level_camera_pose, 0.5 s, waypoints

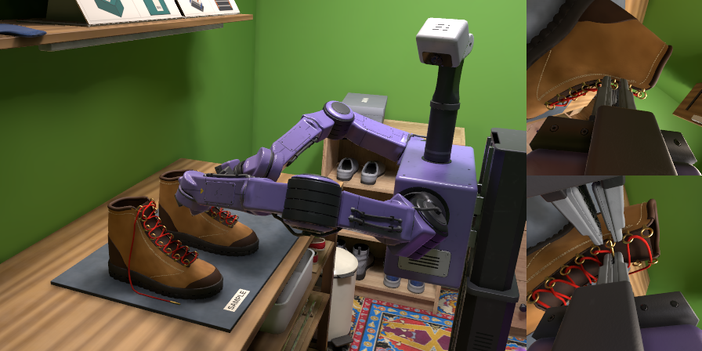R -134 513 1294, -76 51 40, -39 -85 34, 3. L -162 509 1250, -16 43 89, -40 -85 34, 12. Base. Camera 671, 1 34 94, 100 -4 0
R466628574424551540461415534003 L460627562484543589460415534012 B500500500

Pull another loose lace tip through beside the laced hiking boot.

R465628572419549532461414534000 L459628564484543589460415534012
